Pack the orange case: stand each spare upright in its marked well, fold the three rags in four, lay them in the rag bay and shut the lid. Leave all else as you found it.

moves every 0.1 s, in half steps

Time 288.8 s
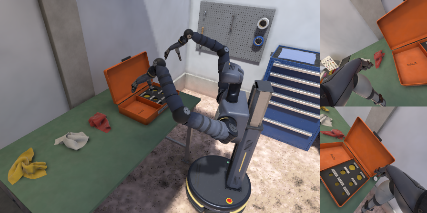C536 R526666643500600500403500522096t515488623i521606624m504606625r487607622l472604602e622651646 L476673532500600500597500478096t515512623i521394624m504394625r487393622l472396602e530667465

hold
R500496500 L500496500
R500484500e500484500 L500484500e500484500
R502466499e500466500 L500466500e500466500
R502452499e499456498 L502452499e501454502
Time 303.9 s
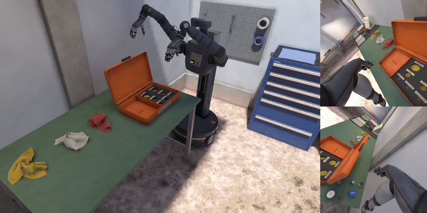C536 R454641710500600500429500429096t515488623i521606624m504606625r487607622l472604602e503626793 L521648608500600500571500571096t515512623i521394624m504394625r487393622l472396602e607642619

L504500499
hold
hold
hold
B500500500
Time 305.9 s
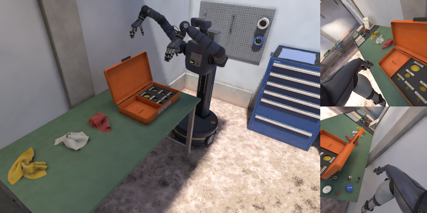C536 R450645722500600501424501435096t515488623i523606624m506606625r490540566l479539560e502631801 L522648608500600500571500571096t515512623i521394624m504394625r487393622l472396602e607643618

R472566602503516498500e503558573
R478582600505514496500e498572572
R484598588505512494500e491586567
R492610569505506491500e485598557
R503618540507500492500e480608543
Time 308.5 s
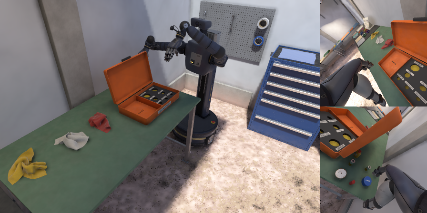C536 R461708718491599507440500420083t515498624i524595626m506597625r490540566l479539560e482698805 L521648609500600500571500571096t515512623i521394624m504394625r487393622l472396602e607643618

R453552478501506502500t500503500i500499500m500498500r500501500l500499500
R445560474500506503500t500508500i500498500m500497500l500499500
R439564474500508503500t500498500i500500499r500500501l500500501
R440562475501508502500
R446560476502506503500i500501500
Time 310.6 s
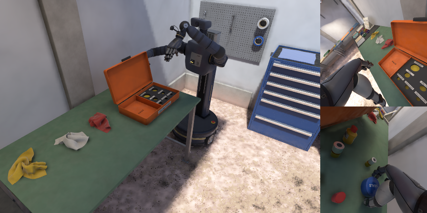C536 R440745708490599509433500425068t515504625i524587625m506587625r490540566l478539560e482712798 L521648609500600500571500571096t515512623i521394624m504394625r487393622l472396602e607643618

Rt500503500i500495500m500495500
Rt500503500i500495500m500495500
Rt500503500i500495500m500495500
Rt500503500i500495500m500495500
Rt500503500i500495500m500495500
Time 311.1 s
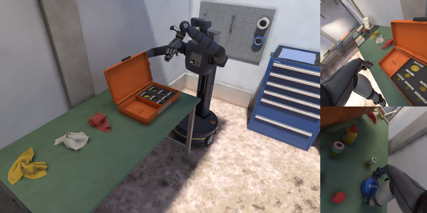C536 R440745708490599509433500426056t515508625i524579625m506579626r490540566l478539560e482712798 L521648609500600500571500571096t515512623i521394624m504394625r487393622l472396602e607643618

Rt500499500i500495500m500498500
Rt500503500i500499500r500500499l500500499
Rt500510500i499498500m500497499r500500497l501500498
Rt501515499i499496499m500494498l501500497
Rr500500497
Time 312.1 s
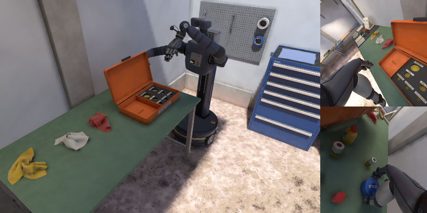C536 R440745708490599509433500426053t515509624i524577625m506577625r491540560l479539554e482712798 L521648609500600500571500571096t515512623i521394624m504394625r487393622l472396602e607643618

R500490500m500493499r499501497l500501498
R500480500
R500464500
R502448499r500501499l500501499
R514436502
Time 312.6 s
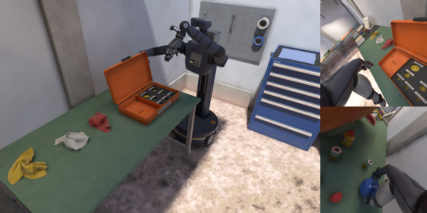C536 R440738708490599509433500426053t515509624i524577625m506577625r490541557l478540552e481711797 L521648609500600500571500571096t515512623i521394624m504394625r487393622l472396602e607643618

R532430506
R557442512r500502499l500501499
R582462515
R596478517
R598482516
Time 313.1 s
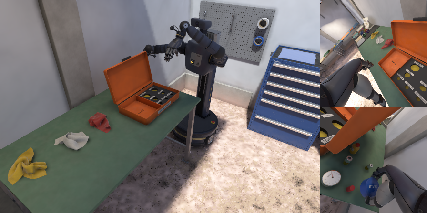C536 R456725711489599509433499426053t515509624i524577625m506577625r490543556l478542551e481706801 L521648609500600500571500571096t515512623i521394624m504394625r487393622l472396602e607643618

R596484497
R592488475
R590492456e474528417
R587494446e470512402
R585492443e468490399
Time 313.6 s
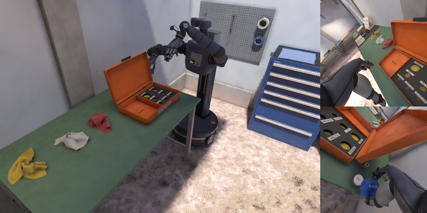C536 R481722704489599509433499426053t515509624i524577625m506577625r490543556l478542551e477709787 L521648608500600500571500571096t515512623i521394624m504394625r487393622l472396602e607642618

R585492443e471472396
R582492439502502499500e475460388
R576494434499506498500e485452383
R560496424499516498500e493446379
R543498411500526500500e505440372
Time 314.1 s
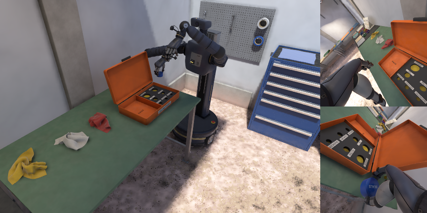C536 R501720687490599509429500430053t515509624i524577625m506577625r490543556l478542551e471698756 L521648609500600500571500571096t515512623i521394624m504394625r487393622l472396602e607643618

R532498404500532500500e516436377
R527500404500532500500e527434388 Le500498500
R511502406500528500500e529432412
R491504409499522498500e528432435
R463506415497514500500e520436464
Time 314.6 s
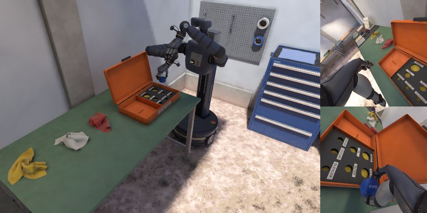C536 R505721662493599513413500451053t515509624i524577625m506577625r490543556l478542551e478681729 L522648608500600500571500571096t515512623i521394624m504394625r487393622l472396602e607642618

R441508424e515448481
R430508428e510474487
R428510429e509500483
R429512431e512512476
R433512433
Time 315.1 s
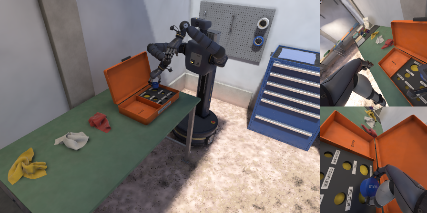C536 R488723642494599513412500453053t515509624i524577625m506577625r490543556l478542551e482675723 L521648609500600500571500571096t515512623i521394624m504394625r487393622l472396602e607642618

R438510439
R445512449
R457518460
R467524470
R477532483
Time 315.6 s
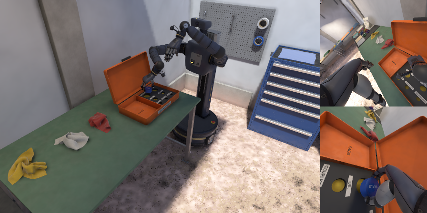C536 R475728629494599512412500453053t515509624i524577625m506577625r490543556l478542551e486679715 L521648608500600500571500571096t515512623i521394624m504394625r487393622l472396602e607642619

R488538494
R493532500
R497522502t502514499
R498510501
hold
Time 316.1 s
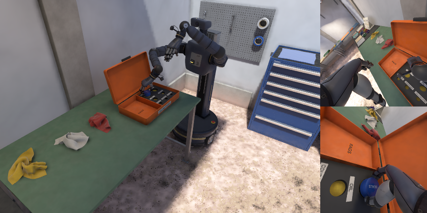C536 R473735628493599512412500453053t516509624i524577625m506577625r490543556l478542551e486683715 L521648609500600500571500571096t515512623i521394624m504394625r487393622l472396602e607642619

hold
R498502501
hold
R500502500t500515499
R500504500
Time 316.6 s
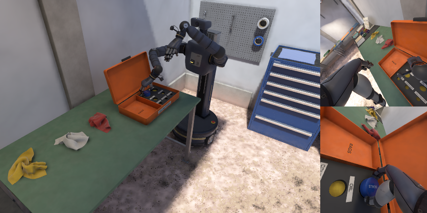C536 R473735628493599512412500453053t516509624i524577625m506577625r490543556l478542551e486683715 L521648608500600500571500571096t515512623i521394624m504394625r487393622l472396602e607642619

R500508500
R500510500
R501510502
R501510502
R500512500
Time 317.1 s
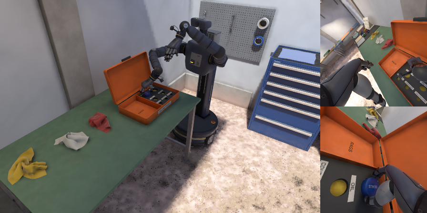C536 R473738628493599512412500453053t516509624i524577625m506577625r490543556l478542551e486685715 L521648608500600500571500571096t515512623i521394624m504394625r487393622l472396602e607642619

R500510500
R500506500
Rt499514499
hold
hold
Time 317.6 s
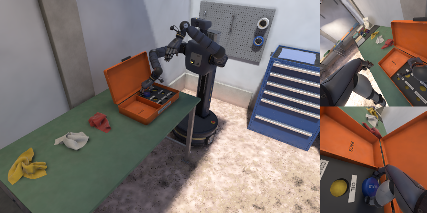C536 R473739628493599512412499453052t515509624i524577625m506577625r490543556l478542551e486685715 L522648609500600500571500571096t515512623i521394624m504394625r487393622l472396602e607642619

Rt500507500i500497500m500497499
Rt501500500i500501500m500499500
Rt501499500i500502500m500501500
Rt501498500i500503500m500503500
R500502500t500497500i500504500m500504500
Rt500494500i500511500m500510500r500499502l500499501
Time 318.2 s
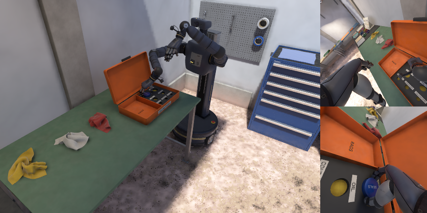C536 R473739628493599512412500453058t516506624i524579625m506580626r490543556l478542551e486685715 L522648609500600500571500571096t515512623i521394624m504394625r487393622l472396602e607642619

Rt500496500i500512500r500496504l501497503
Rt499500500i500511500r500499505l500499504
Rt499502500i500507500r500499503l501499503
Rr500501504l501500505
hold
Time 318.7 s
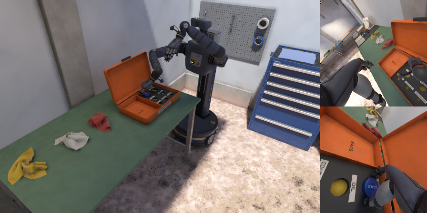C536 R473739628493599512412500453072t515504624i524593625m506588626r490541562l479539556e486685715 L522648609500600500571500571096t515512623i521394624m504394625r487393622l472396602e607642619

Rt500501500i500499500r500500503l500500504
Rl500500502
Ri500498500r500500502
Ri500497500r500499501
R500496500i500496500r500499501
R500484500i500496500
R501468502
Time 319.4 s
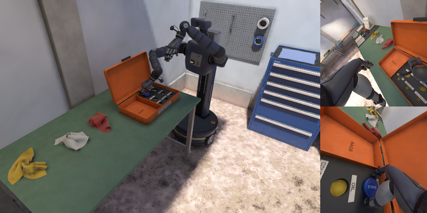C536 R473738628493599512412500453069t515505624i524589625m506588626r490540566l479539560e486685715 L521648608500600500571500571096t515512623i521394624m504394625r487393622l472396602e607642619

R502452503
R514448515
R535456539
R555470559e476476538
R564480570
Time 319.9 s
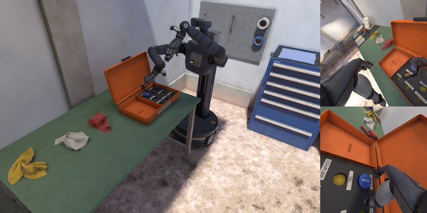C536 R480727636493599511412499453069t515505624i524588625m506588626r490540566l479539560e483679720 L521648608500600500571500571096t515512623i521394624m504394625r487393622l472396602e607642619

R567486574
R569486573
R569486573e486490528
R570488575e491474525
R567488577e497446525
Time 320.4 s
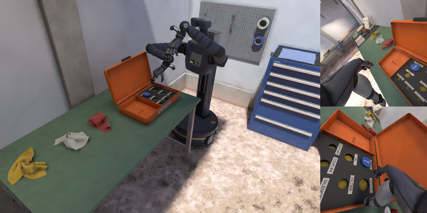C536 R498723655493599511412499452069t515505624i524588625m506588626r490540566l479539560e478675729 L521648608500600500571500571096t515512623i521394624m504394625r487393622l472396602e607642618

R558490582502500499500e500426533
R538496589500498497500e493436553
R516504599499496496500e480472576
R501510603496496495500e473504589
R494512603496496495500e472510602
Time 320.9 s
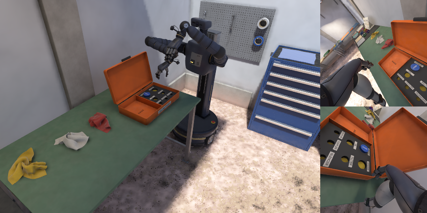C536 R506723679494599509413499450069t515505624i524588625m506588626r490540566l479539560e475665745 L522648608500600500571500571096t515512623i521394624m504394625r487393622l472396602e607642618

R476516594498496497500
R449520575
R428524560502498499500
R420524554
R424526539
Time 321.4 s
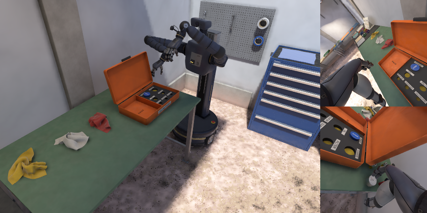C536 R492728699495600507415500448068t515505624i524588625m506588626r490540566l479539560e472672776 L521648608500600500571500571096t515512623i521394624m504394625r487393622l472396602e607642618

R432528517
R445530494
R460530480
R473530478
R485530484
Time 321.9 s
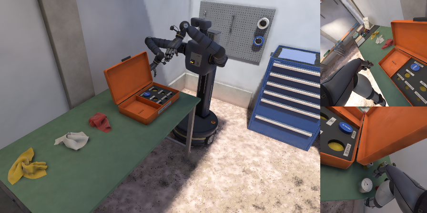C536 R479736698496600508414500448068t515505624i524588625m506588626r490540566l479539560e472678783 L521648608500600500571500571096t515512623i521394624m504394625r487393622l472396602e607642618

R492530493
R498532497
R500530500
R500522500
R500514500
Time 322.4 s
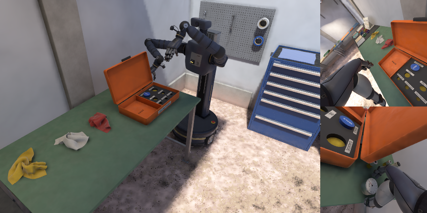C536 R478744697495600508414500448068t515505624i524588625m506588626r490540566l479539560e472681781 L521648608500600500571500571096t515512623i521394624m504394625r487393622l472396602e607642618

hold
hold
hold
Rt500505500i500494500m500495500
hold
Rt500505500i500494500m500495500
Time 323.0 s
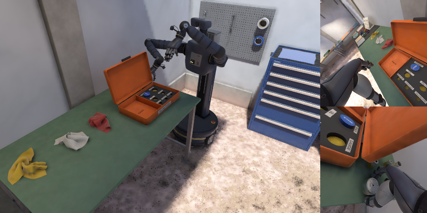C536 R478745697495600508414500448061t515508624i524583625m506585626r490540566l479539560e472682781 L521648609500600500571500571096t515512623i521394624m504394625r487393622l472396602e607642618

Rt500504500i500495500m500495500
Rt500504500i500495500m500495500
Rt500504500i500495500m500495500
Rt500504500i500495500m500494500
Rt500504500i500496500m500494500
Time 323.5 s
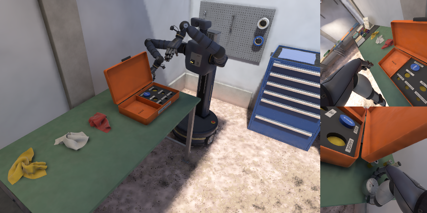C536 R478745697495600508414500448047t515514624i524576625m506577626r490540566l479539560e472682781 L521648609500600500571500571096t515512623i521394624m504394625r487393622l472396602e607642618

Rt500504500i500501500m500494500
Rt500502500i500499500m500499499
Rt500507500i500497500m500497499r500500499l500500499
Rt501512498i499494499m500495498r500500497l500500497
Rt501514498i499494499m500494498l501500497
Rt501514498i499493499m500492498r500500497
Rr500500497l501501498
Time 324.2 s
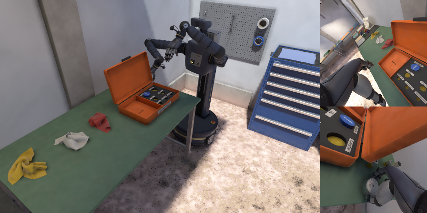C536 R478745697495600508414500448044t515516624i523575625m506574625r490540563l479539557e472682781 L521648609500600500571500571096t515512623i521394624m504394625r487393622l472396602e607642618

Rl500500498
Rr500500497l500500498
R500494500l500500498
R501484502r500501497l500501498
R502470503
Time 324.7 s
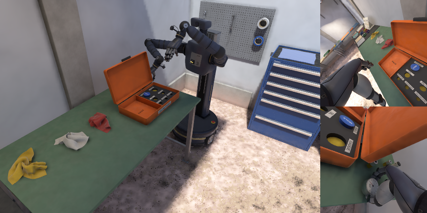C536 R478743697495600508414500448043t515516624i523575625m506574625r491540558l479540553e472681781 L521648608500600500571500571096t515512623i521394624m504394625r487393622l472396602e607642618

R506454505l500501498
R520442510t500514498r499501499
R537434515e504468505
R555436509e501464484
R570446489500498500500r500501499l500501499e494464456
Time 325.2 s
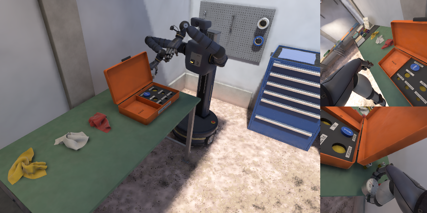C536 R485728700495600507414500448043t515516624i523575625m506574625r490542557l478541551e472675782 L521648609500600500571500571096t515512623i521394624m504394625r487393622l472396602e607642618

R578460467502496499500e493464422
R579472452502496499500e496464400
R572480440500494500500e503468389
R558482428500494500500e508474393
R533488419e512484405
